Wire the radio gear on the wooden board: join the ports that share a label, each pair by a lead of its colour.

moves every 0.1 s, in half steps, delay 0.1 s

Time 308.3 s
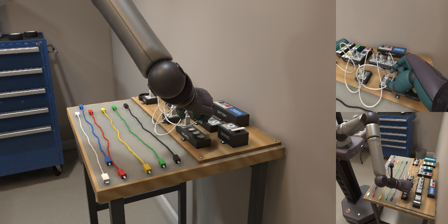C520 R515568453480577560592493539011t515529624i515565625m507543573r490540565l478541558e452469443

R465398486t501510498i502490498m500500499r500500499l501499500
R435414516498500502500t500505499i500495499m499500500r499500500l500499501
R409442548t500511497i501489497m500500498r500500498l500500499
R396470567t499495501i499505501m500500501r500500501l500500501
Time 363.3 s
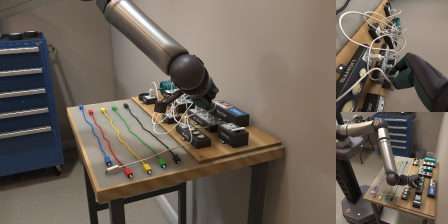C520 R532571461559576525476487596000t513536625i516555627m507545563r490543555l478542551e451483461

R498504498t503516495i503483494
Rt503519494i503481493
Rt504521493i504479492
Rt505523492i505476491
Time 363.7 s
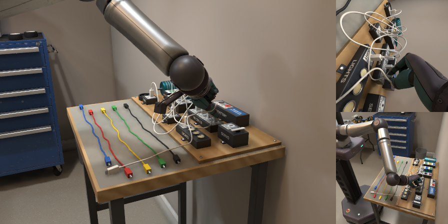C520 R532572461559576525476487596000t512537625i516555627m507545563r490543555l478542551e451484461

Rt505525490i505474489
Rt505527489i505472488
hold
R500504496500496500500
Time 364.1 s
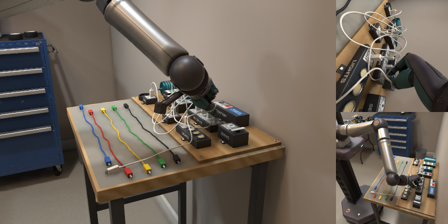C520 R532572461559576526475487596000t511537625i517554626m507545563r490543555l478542551e451484461

R500504494502494502500
R500506494504500502500
R500508494504510502500
R500508496504510502500
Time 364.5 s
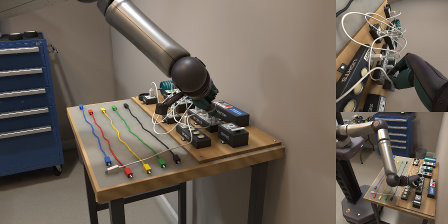C520 R532572461559576527475485596000t511537625i517555626m507545563r490543555l478542551e451484459

R500508496504504500500
hold
hold
R502508496
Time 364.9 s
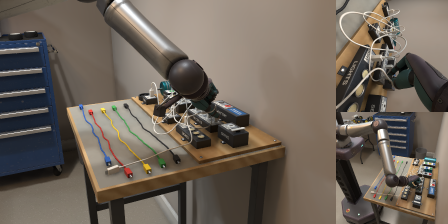C520 R532572461559575528477483596000t510537625i517554626m507545563r490543555l478542551e452484459

hold
hold
hold
R500508498498510502500e493500514
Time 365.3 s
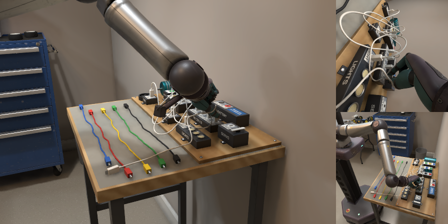C520 R532572461559575528476483596000t510537625i517554626m507545563r490543555l478542551e452485459

R500506500498520502500e489494523
R500506502498528502500
R500508502498528500500
R500508498500516500500
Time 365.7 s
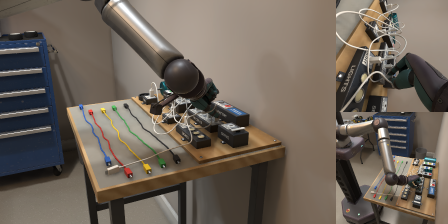C520 R532572461561576522486483597000t510537625i517554626m507545563r490543555l478542551e450483461

R500510496500504500500
R502510494498500500500
R502510494498504500500
R500510496
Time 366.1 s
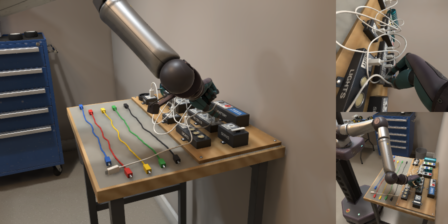C520 R532572462562576520490482598000t509537625i517554626m507545563r490543555l478542551e449482463

hold
hold
hold
R502510492498496500500
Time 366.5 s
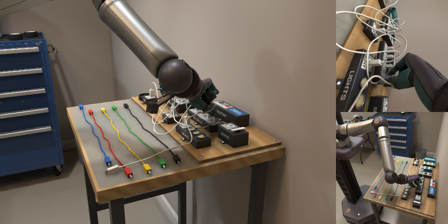C520 R532572462563576519492482598000t509538625i517554626m507545563r490543555l478542551e449482464

R502510492498494500500
R502512492498502502500
R502512494498514502500
hold
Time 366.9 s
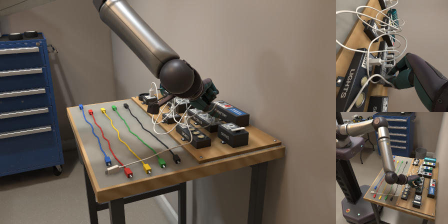C520 R532572462562576520490483598000t509538624i517555626m507545563r490543555l478542551e449482463

R502512494498506500500
hold
R502512492500498500500
hold
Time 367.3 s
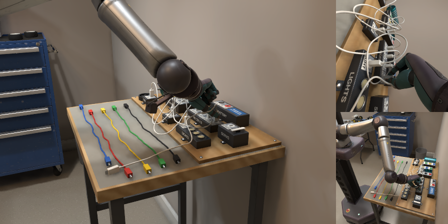C520 R532573462563576517494483598000t508538624i517555626m507545563r490543555l478542551e449481464

hold
hold
R502504496494486500500
R502498496492474498500
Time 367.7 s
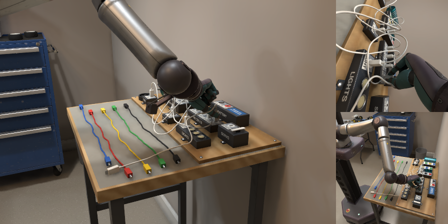C520 R532573462563576519492482598000t508538624i517555626m507545563r490543555l478542551e449482463

R502494496490472499500
R500494494494478498500
R498494496496488498500
R498496496
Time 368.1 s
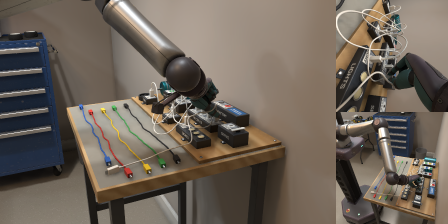C520 R532572462560576524480486597000t509537625i517554626m507545563r490543555l478542551e450483462

hold
hold
R500498498502510502500
R500496498504518502500
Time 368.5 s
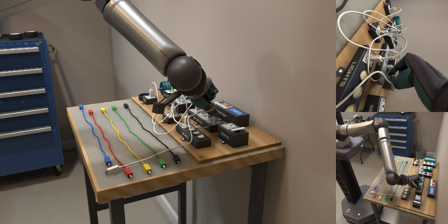C520 R532572462560576524478487597000t509537625i517554626m507545563r490543555l478542551e450483462

R498496498506526504500
R498498498508528504500
hold
hold
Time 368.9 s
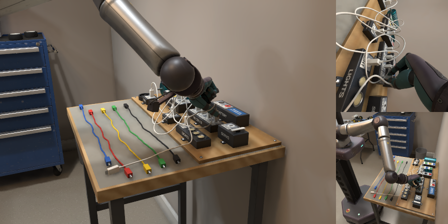C520 R532572462562576519491483598000t509537625i517554626m507545563r490543555l478542551e449481463

R500500498500504500500
R498498498500502500500t509523492i503477490
R498498500t510516496i502484494
Rt509513497i501487495
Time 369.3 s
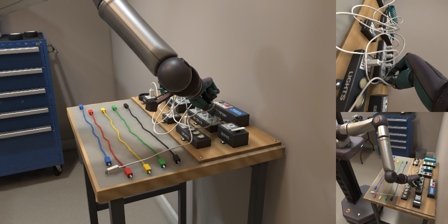C520 R532572461562576517495482598000t506538624i518553626m507545563r490543555l478542551e448480464

R498498500506502502500t509514496
R500498500514506507500i501486495
R500498500525508511500i502485495
R500498500529510514500
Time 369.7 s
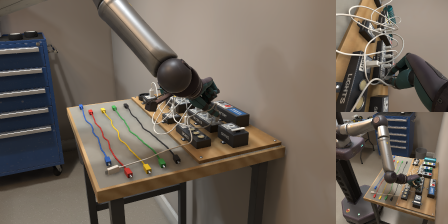C520 R532572462560577520498476597000t508537625i517554626m507545563r490543555l478542551e449480462

R498498498531510514500
R498498498527510512500t508517495i503484494
R498498500521506509500t508516496i503486495
hold
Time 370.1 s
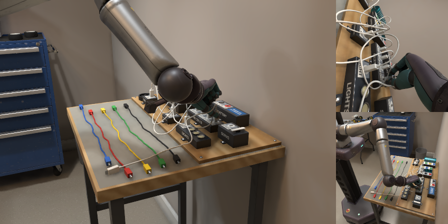C520 R532571462556577529505463593000t508536625i519553626m507545563r490543555l478542551e451481458

hold
hold
hold
R498498500504508502500
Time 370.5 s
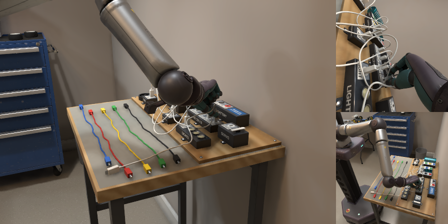C520 R532571462556577531506460591000t508538624i519553626m507545563r490543555l478542551e452481456

R496498498506514504500
hold
R496500498504508502500t508517495i500484494
R498502500t508514496i499486495e500508504
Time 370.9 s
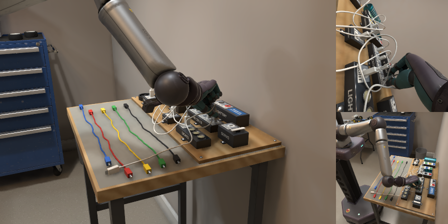C520 R532571462556577529512457590000t508538624i519554626m507545563r490543555l478542551e452480456

R500504498
hold
hold
R498500498
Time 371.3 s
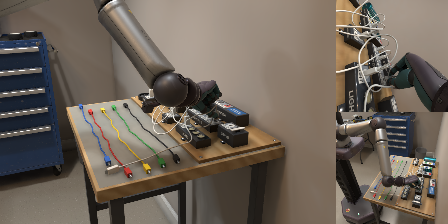C520 R532572462556577530513457589000t508536625i516554626m507545563r490543555l478542551e452481457

hold
hold
Rt508517495i503484494
R498498500498498500500t508515496i503486495
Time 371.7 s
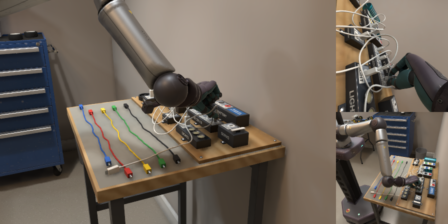C520 R532572462556577530513457589000t508536625i516554626m507545563r490543555l478542551e452481457

R500498498492492496500t508517495i503484494
R500498498484484495500t508518494i502482493
R500498498477478491500t507515496i500485495
R500498500475478491500i501485495
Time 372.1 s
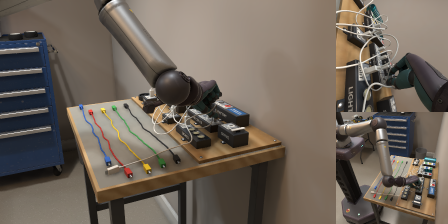C520 R532572462556578528507461592000t508537625i517554626m507545563r490543555l478542551e452481457

R500498500482484493500
hold
R498498500
hold
